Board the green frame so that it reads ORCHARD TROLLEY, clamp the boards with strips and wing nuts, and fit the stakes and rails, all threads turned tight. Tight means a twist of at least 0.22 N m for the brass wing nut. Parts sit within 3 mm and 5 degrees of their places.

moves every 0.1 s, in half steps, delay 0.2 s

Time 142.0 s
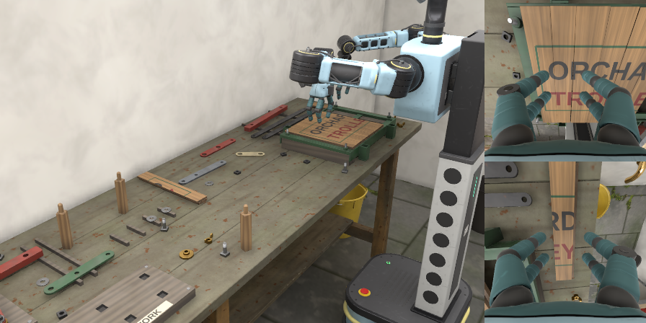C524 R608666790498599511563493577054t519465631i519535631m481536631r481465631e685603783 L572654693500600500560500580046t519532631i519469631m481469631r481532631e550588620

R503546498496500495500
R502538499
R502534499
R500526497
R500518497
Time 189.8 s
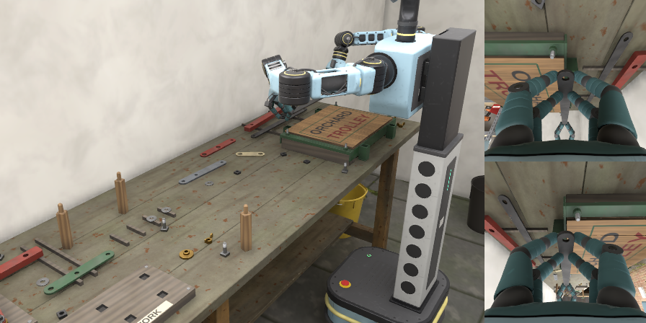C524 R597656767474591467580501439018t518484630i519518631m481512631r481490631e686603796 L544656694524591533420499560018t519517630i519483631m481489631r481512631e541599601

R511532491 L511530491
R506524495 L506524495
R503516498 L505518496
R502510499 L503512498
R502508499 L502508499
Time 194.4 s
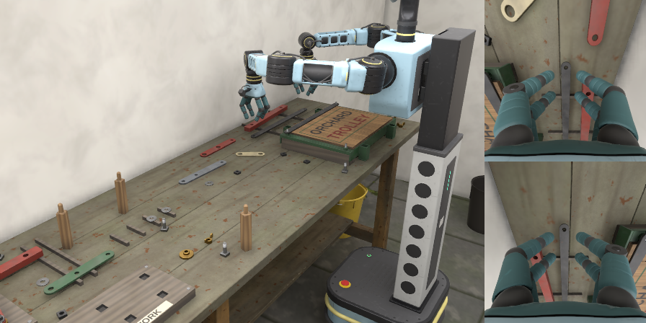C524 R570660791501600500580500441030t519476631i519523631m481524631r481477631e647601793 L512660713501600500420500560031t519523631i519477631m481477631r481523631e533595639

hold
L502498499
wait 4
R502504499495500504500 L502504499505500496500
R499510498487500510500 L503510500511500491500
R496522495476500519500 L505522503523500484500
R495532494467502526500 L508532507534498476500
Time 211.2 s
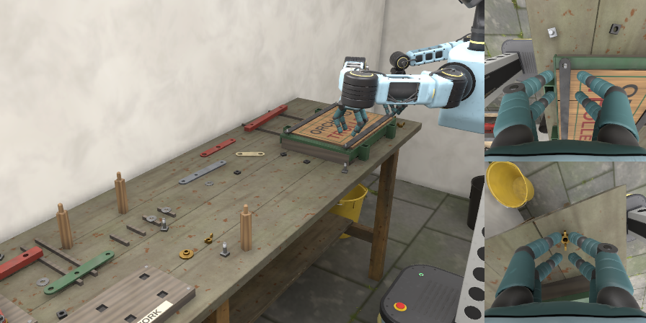C524 R662676762500600500555500416008t518488631i519512631m481513631r481488631e738606760 L594654658500600500420500560032t518524631i519476631m481476631r481524631e582594582

R500518497
R502512499
hold
hold
Rt500505500i500495500m500495500r500505500
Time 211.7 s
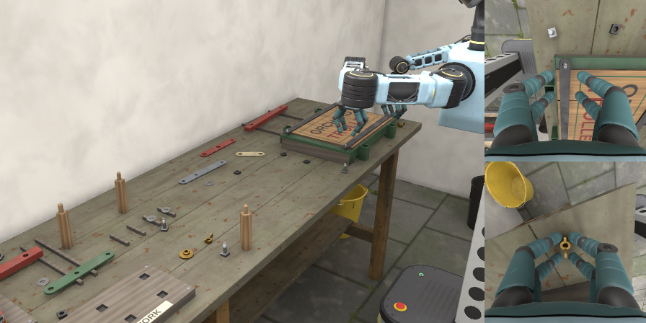C524 R662680762500600500555500416008t518488631i519512631m481513631r481488631e737607760 L594654658500600500420500560032t518524631i519476631m481476631r481524631e582594582

R500498497
Rt500506500i500495500m500495500r500505500
Rt500501500m500495500r500505500
Rt500504498i500494498m500495498r500505498
Rt500508496i500487494m500488494r500512494
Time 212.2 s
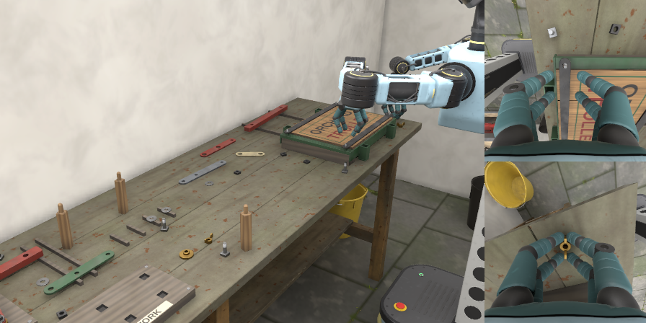C524 R662680762500600500555500416001t518492632i519509632m481509632r481491632e737607760 L594654658500600500420500560032t518524631i519476631m481476631r481524631e582594582

Rt500513493i500481489m500481489r500518489
Ri500481489m500481489r500518489
Rm500482490r500518490
hold
hold
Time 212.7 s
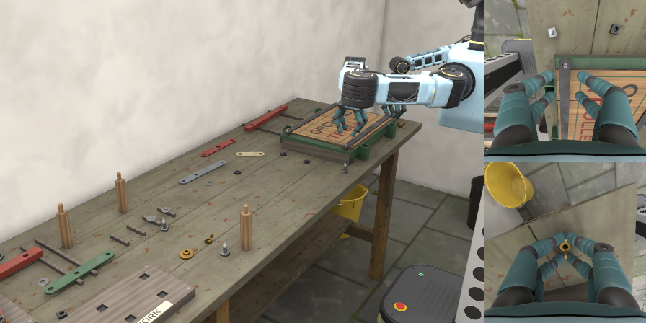C524 R662680762500600500555500416000t518493630i519508631m481507631r481493630e737607760 L594654658500600500420500560032t518524631i519476631m481476631r481524631e582594582

R502490499 L508500504500502500500t500499500i500505499m500504499r500495499
R502482499 L517500515500508500500t500495499i500510497m500509497r500490497
R502468499 L532500531500516500500t500499500i500504499m500503499r500496499
R502458499 L547498550500524500500i500497501m500498501r500503501
R502440499 L566498568500532500500i500495501r500505501
R502424499 L579500583500538500500i500496501r500504501
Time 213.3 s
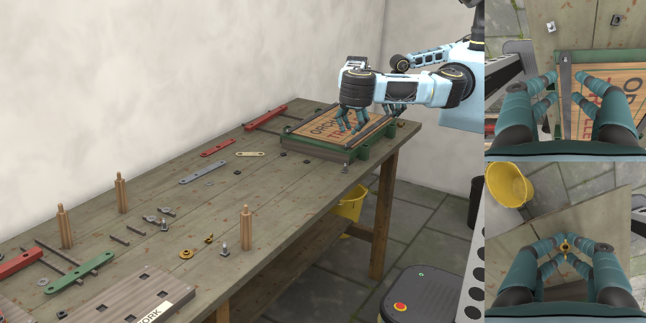C524 R662676762499600500555500416000t518493630i519508631m481507631r481493630e738606760 L598654662500600500424500565025t518522630i519481630m481480630r481519630e581594588

R502412499 L588500591500542500500
R502408499 L591500596500544500500m500499500
R500418497 L594498596502546499500
R500432497 L593498595502544499500e532496628
R500452497 L588498589503542500500e539496617
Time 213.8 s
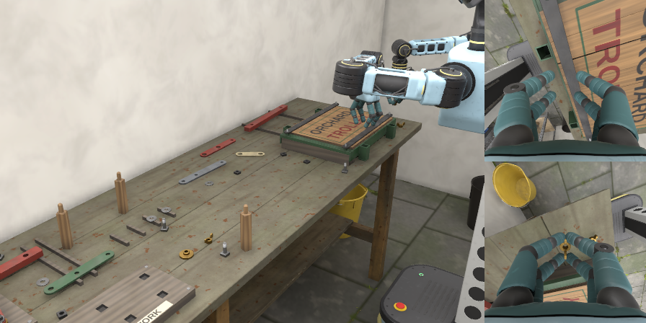C524 R662657762499600500555501416000t518493630i519508631m481507631r481493630e739603760 L617654683500600499450501587030t518523631i519477631m481477631r481523631e581594613

R499466498 L579500580503538500500e541498600
R500482497 L566500568503532500500
L552500553502526499500
L535498538502520499500
R500498497 L523498523
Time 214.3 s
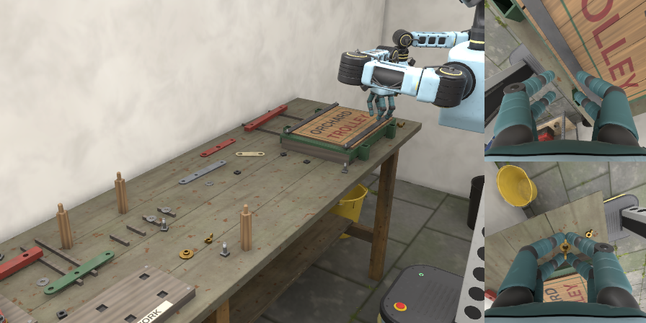C524 R662652762499600500555500416000t518493630i519508631m481507631r481493630e739601760 L631654698499600499471501596030t518523631i519477631m481477631r481523631e590593634

L513498510503506500500
hold
L502500499
hold
hold
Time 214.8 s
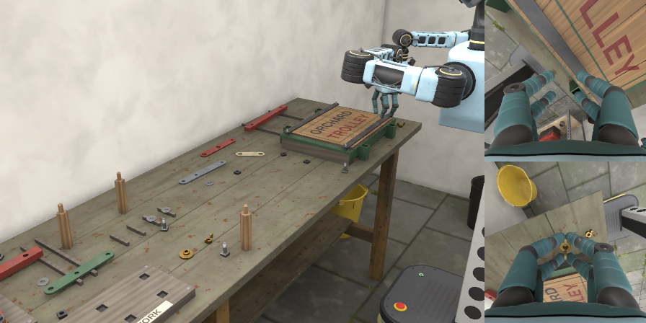C524 R662652762499600500555500416000t518493630i519508631m481507631r481493630e739601760 L634654701499600500476500597030t518523631i519477631m481477631r481523631e592593638

hold
hold
L499498496
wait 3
L500500497
B500494500
B499484500
B498472500
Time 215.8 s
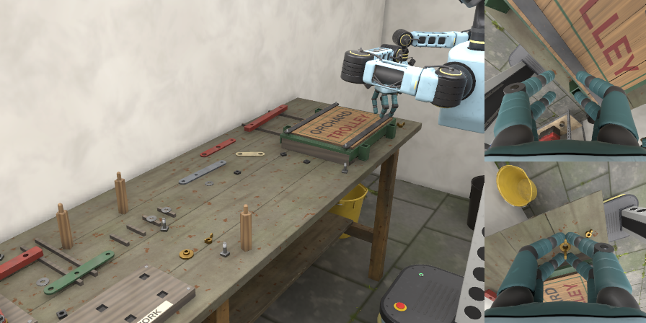C524 R662652762500600500555500416000t518493630i519508631m481507631r481493630e739601760 L634654701499600500476500597030t518523631i519477631m481477631r481523631e592593638

R507502505500500500500 B498461499
B497452499
B497447500
B497444500
Rt500511495i500481490m500482490 B497443499
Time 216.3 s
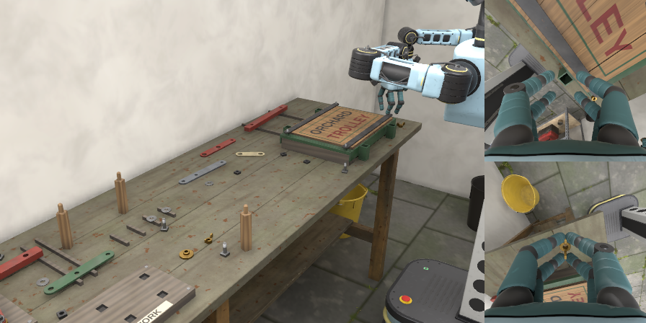C524 R674652777500600500555500416000t518493630i519508631m481507631r481493630e753601777 L646654716499600500477500597030t518523631i519477631m481477631r481523631e606593655

B496444499
B497449500
B497455500
B498464499
B498475499
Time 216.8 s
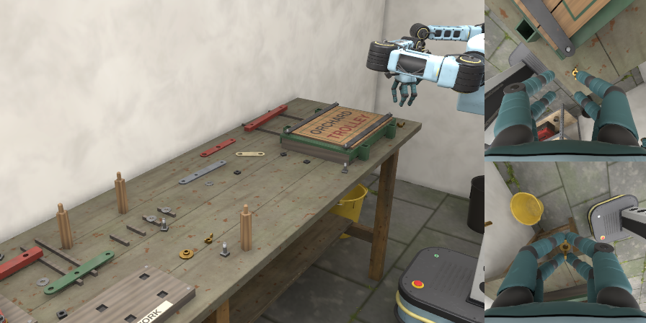C524 R693652799500600500554500416000t518493630i519508631m481507631r481493630e771601798 L665654738499600499477500597030t518523631i519477631m481477631r481523631e623593676

B499487500
hold
hold
hold
hold
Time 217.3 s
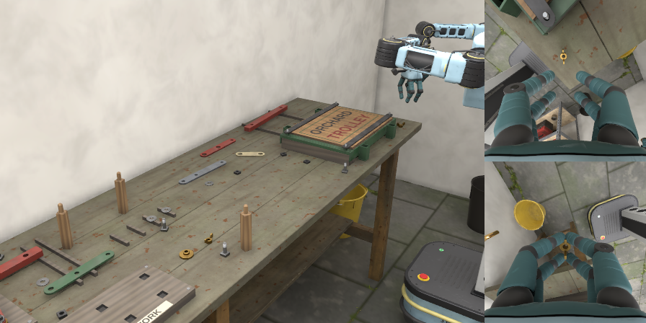C524 R699652806500600500554500416000t518493630i519508631m481507631r481493630e775601804 L670654745499600500477500597030t518523631i519477631m481477631r481523631e628593681

hold
hold
hold
hold
hold
